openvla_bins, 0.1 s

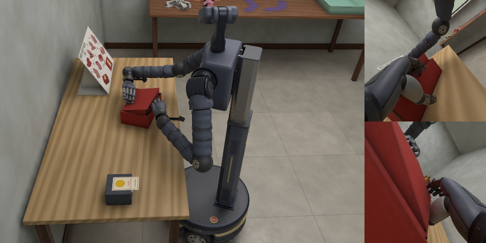R -303 -106 2063, -14 99 -9, 34 -4 -94, 77, tips 15 6 125, 19 102 123, 3 94 124, -12 92 122, -28 94 108. L -120 -58 2015, -15 20 97, 11 98 -18, 75, tips 15 -2 124, 21 -91 125, 4 -92 126, -12 -92 122, -25 -92 108. Base. Camera 2069, 4 -78 -62

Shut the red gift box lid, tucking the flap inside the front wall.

128 129 129 128 128 128 164 128 128 128 127 129 128 128 128 128 128 128 128 128 128 128 125 131 115 130 133 132 197 128 128 128 128 128 128 128 128 128 128 128 128 128 128 128 128 128 128
